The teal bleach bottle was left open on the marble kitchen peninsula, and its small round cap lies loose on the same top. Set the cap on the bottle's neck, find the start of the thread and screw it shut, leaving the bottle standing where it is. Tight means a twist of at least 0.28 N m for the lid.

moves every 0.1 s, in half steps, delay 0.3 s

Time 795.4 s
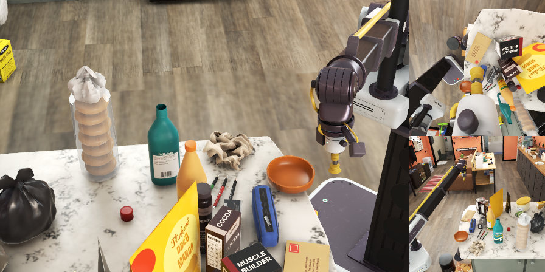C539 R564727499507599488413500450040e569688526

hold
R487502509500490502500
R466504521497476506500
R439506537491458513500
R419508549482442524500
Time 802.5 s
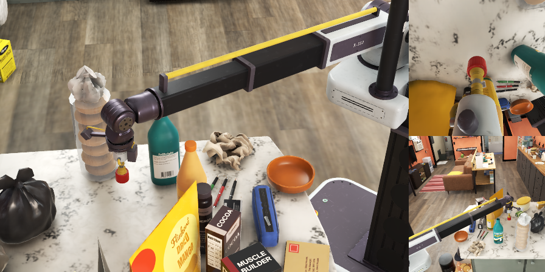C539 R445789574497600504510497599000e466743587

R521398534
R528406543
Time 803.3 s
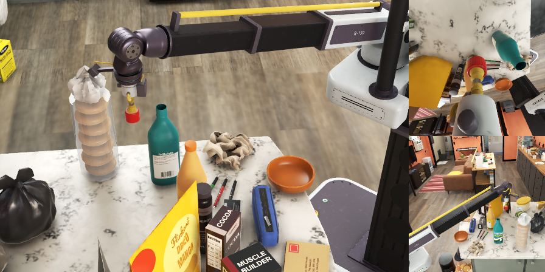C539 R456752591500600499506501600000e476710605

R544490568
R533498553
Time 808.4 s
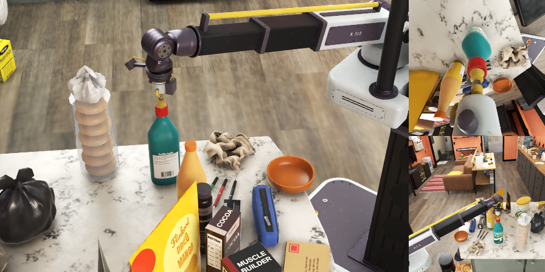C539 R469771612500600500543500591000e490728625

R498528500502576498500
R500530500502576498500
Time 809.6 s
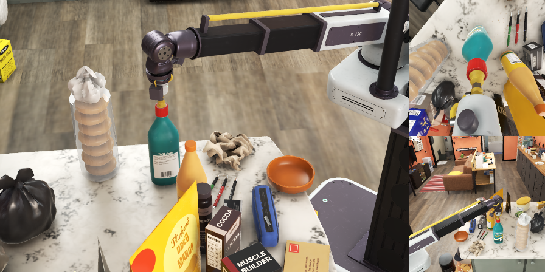C539 R469772612499600500591501458000e490730625

R500536500500576498500
R500536500500578498500
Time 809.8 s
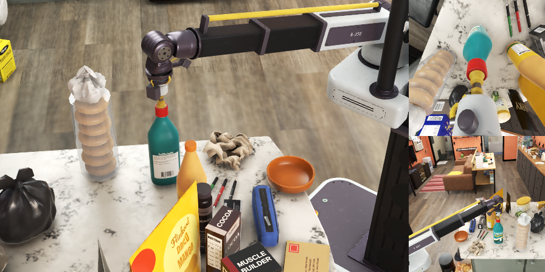C539 R469772612500600500577501436000e490730625

R500534500500576498500
R500536498500576500500
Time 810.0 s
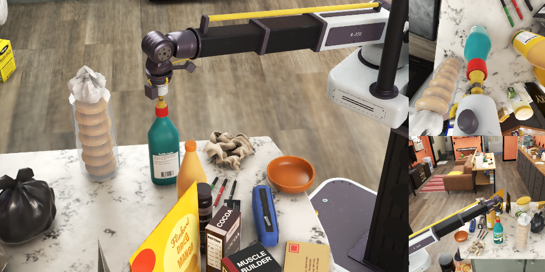C539 R469772612500600500558500418000e490730625

R500536498502576500500
R500536500502578498500
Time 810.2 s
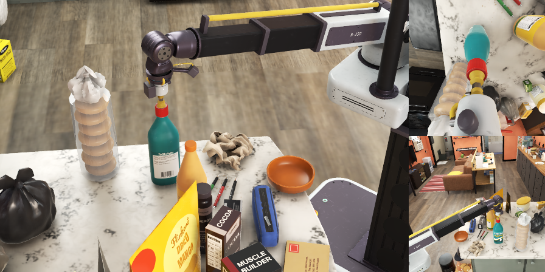C539 R469772613500600500534500406000e490730625

R498534500500578498500
R500534500500576498500
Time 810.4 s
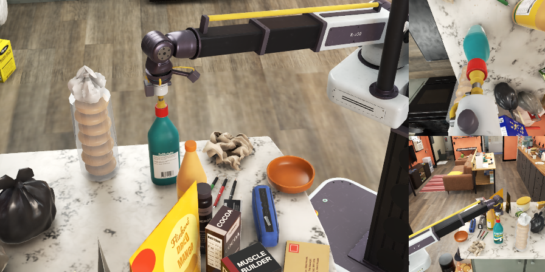C539 R470772612499600500509500400000e490730625

R500536500500576500500
R500536498500576500500
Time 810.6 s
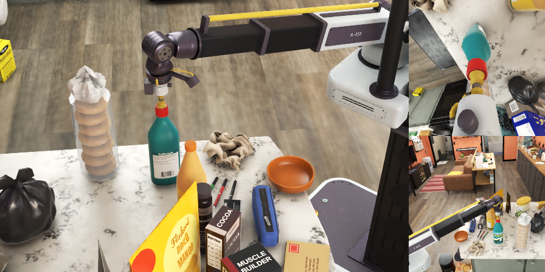C539 R469772613500600500483500402000e490730625

R500536498500578498500
R500536498500576498500
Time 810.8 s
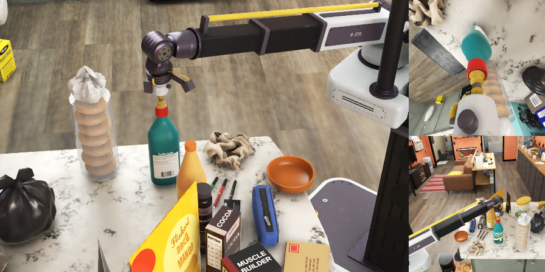C539 R469772613500600500458500409000e490730625

R500536500502574498500
R500534500502568500500
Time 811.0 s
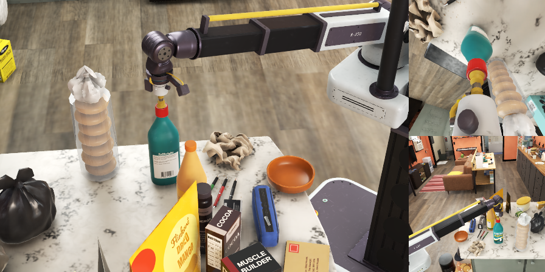C539 R470772613499600500436500423000e490730625

R500536498500558500500
R500536498500550500500
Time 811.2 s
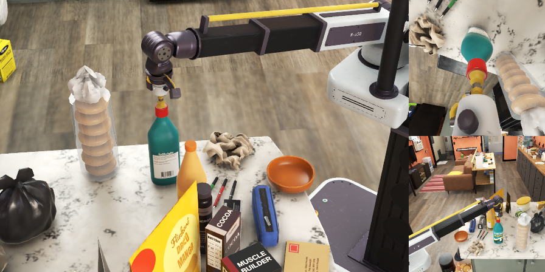C539 R470772613500600500418500442000e490730625

R500536498500542498500
R500536498502536498500
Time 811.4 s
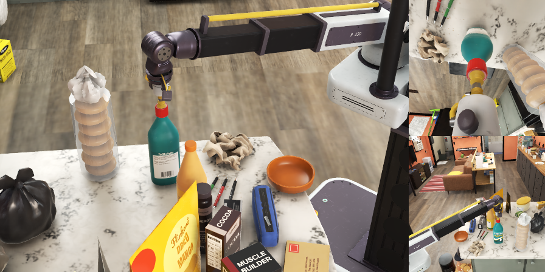C539 R470772613500600500407500462000e490730625

R498536498502526500500
R498536498500518500500
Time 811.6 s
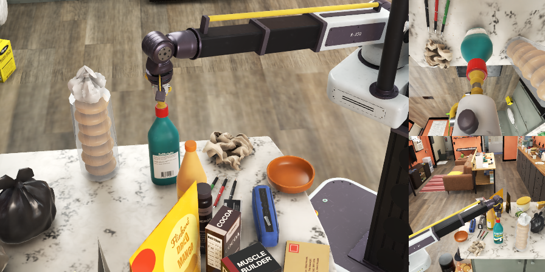C539 R470772613500600500403500477000e490730625

R496536498500514498500
R494504497500496498500
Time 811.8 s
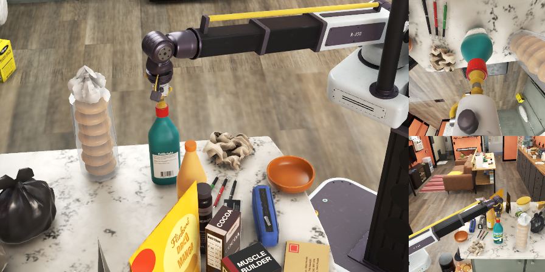C539 R470772613500600500401500488000e490730625

hold
R496506498
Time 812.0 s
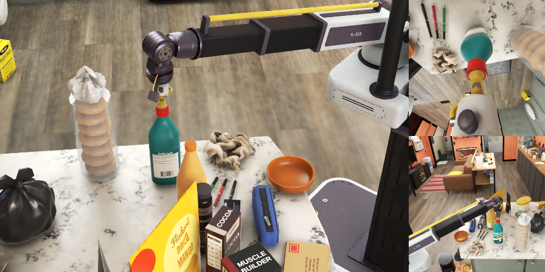C539 R470772613500600500400500492000e490730625

hold
hold
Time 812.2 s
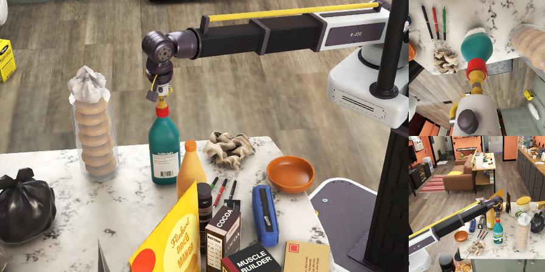C539 R469772612500600500401500490000e490729625

hold
R500506498500500500530
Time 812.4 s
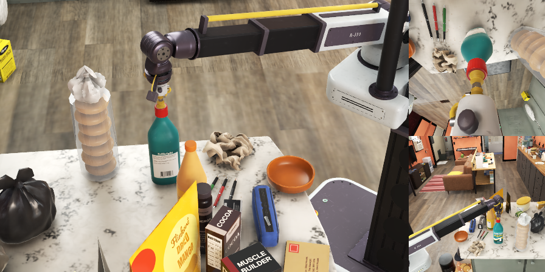C539 R470772613500600500401500489000e490729625

hold
hold
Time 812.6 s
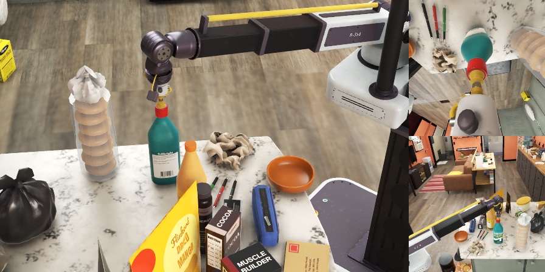C539 R469772613500600500401500489000e490729625

R498508500
hold
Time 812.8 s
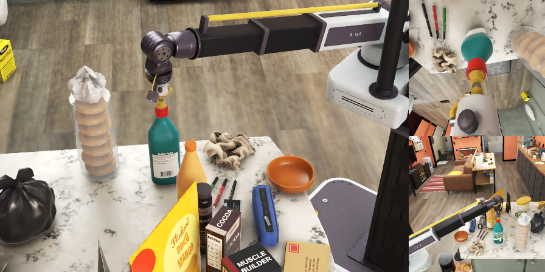C539 R470772612500600500401500490000e490729625

hold
hold
